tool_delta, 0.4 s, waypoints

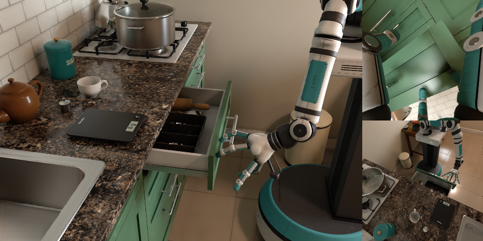R 154 745 965, -80 57 18, -56 -82 12, 123, tips 0 -70 147, 109 -35 133, 41 56 147, -40 57 147, -113 -36 129. Camera 788, -1 52 85, 100 1 0

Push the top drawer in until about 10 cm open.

R499544564500500500505t500500500i504499496m501504500r498503500l500500500
